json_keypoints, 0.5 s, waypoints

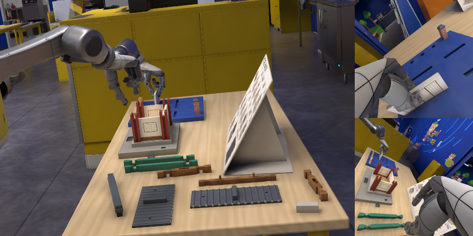R 600 -271 239, 15 22 -96, 55 79 27, 24, tips 14 23 134, 17 79 135, 7 47 80, -11 44 71. L 642 522 53, 0 -1 -100, -100 7 0, 0, tips 17 -41 134, 18 -59 135, 7 -47 78, -11 -44 69. Base. Camera 724 -1599 536, 0 96 -27, 99 -3 -11
{"right": {"points": [582.0, -297.5, 354.4, 588.1, -288.1, 232.9, 612.3, -253.3, 244.8], "thumb": [14.0, 22.7, 133.9], "index": [16.7, 78.7, 135.2], "middle": [6.9, 47.2, 79.8], "ring": [-10.7, 43.6, 71.5]}, "left": {"points": [642.2, 522.9, 172.8, 632.4, 523.0, 52.8, 652.4, 521.7, 52.8], "thumb": [17.0, -41.1, 134.1], "index": [18.2, -59.5, 135.3], "middle": [7.0, -47.2, 78.0], "ring": [-10.9, -43.7, 69.2]}, "base": [0.0, 0.0, 0.000]}

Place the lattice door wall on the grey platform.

{"right": {"points": [581.9, -297.3, 354.5, 587.7, -288.2, 232.8, 612.5, -252.7, 245.0], "thumb": [13.9, 21.9, 134.1], "index": [16.9, 79.0, 135.7], "middle": [6.9, 46.9, 79.5], "ring": [-10.7, 43.6, 71.6]}, "left": {"points": [641.8, 522.7, 202.4, 632.3, 523.2, 82.3, 652.3, 521.7, 82.4], "thumb": [20.1, -71.6, 119.9], "index": [23.2, -30.4, 120.3], "middle": [7.0, -47.3, 73.0], "ring": [-10.8, -44.7, 63.6]}, "base": [0.3, 0.1, 0.000]}
